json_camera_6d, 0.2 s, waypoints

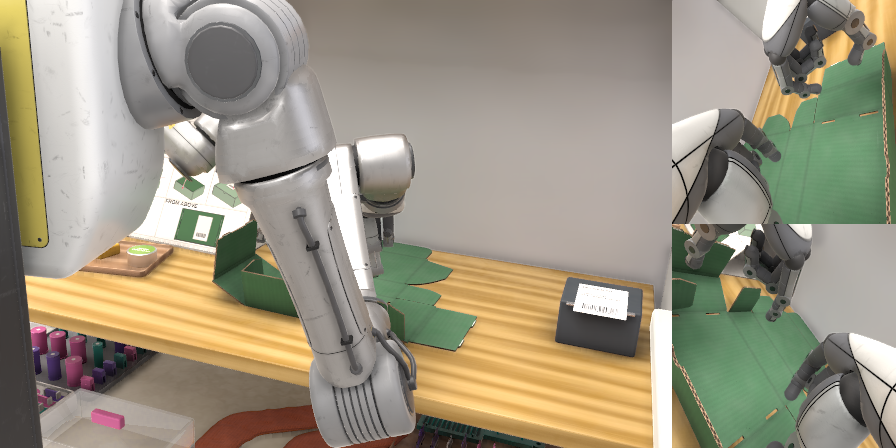R 57 67 1184, 6 92 38, -5 -37 93, 27, tips 15 20 125, 17 80 125, 6 47 80, -11 43 71. L -71 17 1259, -6 85 52, -96 9 -26, 64, tips 10 4 134, 16 -107 135, 7 -47 80, -11 -43 71. Base. Camera 540, 3 -95 -31
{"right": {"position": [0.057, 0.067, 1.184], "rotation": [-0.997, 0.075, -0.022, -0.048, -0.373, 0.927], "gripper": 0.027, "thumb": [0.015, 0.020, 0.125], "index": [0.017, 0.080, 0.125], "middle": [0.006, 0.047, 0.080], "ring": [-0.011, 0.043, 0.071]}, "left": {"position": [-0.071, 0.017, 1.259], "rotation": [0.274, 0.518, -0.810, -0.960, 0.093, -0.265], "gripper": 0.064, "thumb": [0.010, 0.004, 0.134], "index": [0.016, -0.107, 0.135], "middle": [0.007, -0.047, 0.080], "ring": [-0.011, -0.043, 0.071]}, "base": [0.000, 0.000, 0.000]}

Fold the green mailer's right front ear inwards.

{"right": {"position": [0.058, 0.077, 1.164], "rotation": [-0.999, 0.043, 0.033, 0.014, -0.385, 0.923], "gripper": 0.029, "thumb": [0.015, 0.020, 0.124], "index": [0.017, 0.080, 0.124], "middle": [0.007, 0.047, 0.080], "ring": [-0.011, 0.044, 0.071]}, "left": {"position": [-0.054, 0.048, 1.256], "rotation": [0.288, 0.546, -0.787, -0.954, 0.091, -0.286], "gripper": 0.073, "thumb": [0.009, 0.011, 0.133], "index": [0.017, -0.113, 0.134], "middle": [0.007, -0.047, 0.080], "ring": [-0.011, -0.043, 0.070]}, "base": [0.000, 0.000, 0.000]}
